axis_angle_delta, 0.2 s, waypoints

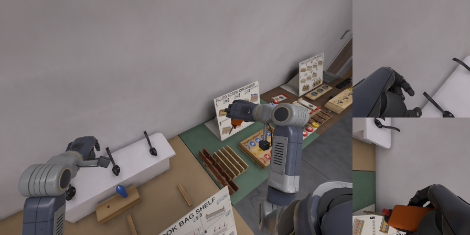R 511 -368 1246, 54 -38 -75, 57 82 0, 35, tips 2 20 123, 22 69 125, 5 72 125, -12 65 122, -27 67 109. L 459 213 1216, 26 0 -97, -97 -1 -26, 13, tips 15 -27 124, 15 -67 126, 6 -43 74, -10 -41 66, -22 -39 60. Base. Camera 112 -16 1707, 69 -14 -71, -20 -98 0

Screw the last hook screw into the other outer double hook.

right position: 0.1 -0.1 0.0; gripper: 2.1; thumb: 1.1 3.7 -1.2; index: -0.2 -2.2 -0.8; middle: 0.0 -1.4 -0.5; ring: 0.0 -0.1 -0.1; little: 0.0 -0.1 0.0
left position: 0.1 -0.1 0.0; gripper: 1.4; thumb: 0.0 0.0 0.0; index: 0.0 0.0 0.0; middle: 0.0 0.0 0.0; ring: 0.0 0.0 0.0; little: 0.0 0.0 0.0
base: 0.0 0.0 0.0
